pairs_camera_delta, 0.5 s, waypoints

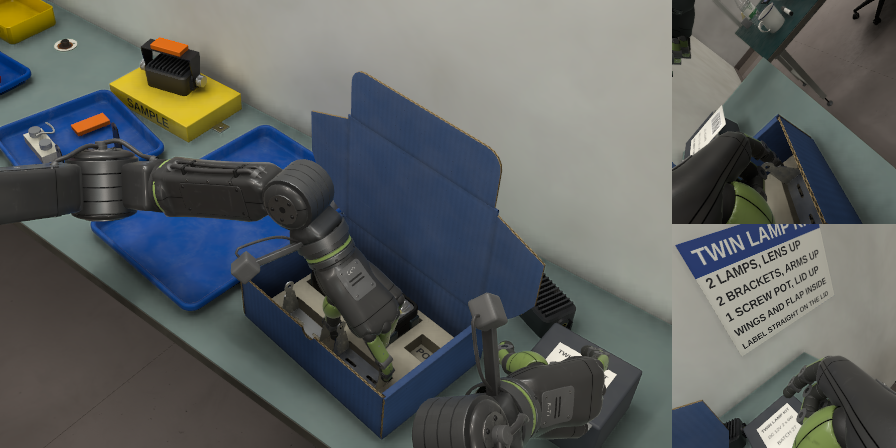R 220 133 911, 6 -17 98, 100 4 -6, 46, tips 15 5 125, 15 88 125, 6 43 74, -10 40 66, -21 39 59. L 31 158 1087, 6 67 74, -69 -51 52, 49, tips 15 -3 125, 15 -91 125, 6 -44 63, -11 -43 56, -22 -42 51. Base. Camera 913, 1 -73 -68

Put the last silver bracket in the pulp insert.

R: position x=+0 y=+0 z=+0 rotation rx=-0.1 ry=-0.1 rz=+0.2 grip=+1 thumb thumb_x=+0 thumb_y=+0 thumb_z=+0 index index_x=+1 index_y=+0 index_z=+0 middle middle_x=+0 middle_y=+0 middle_z=+0 ring ring_x=+0 ring_y=+0 ring_z=-1 little little_x=+1 little_y=+0 little_z=+0 | L: position x=+0 y=+7 z=+7 grip=-15 thumb thumb_x=+1 thumb_y=-13 thumb_z=+0 index index_x=+1 index_y=+13 index_z=+0 middle middle_x=+0 middle_y=+0 middle_z=+0 ring ring_x=+1 ring_y=+1 ring_z=+0 little little_x=+0 little_y=+0 little_z=+0 | base forward=+0 left=+0 turn_left=+0.0
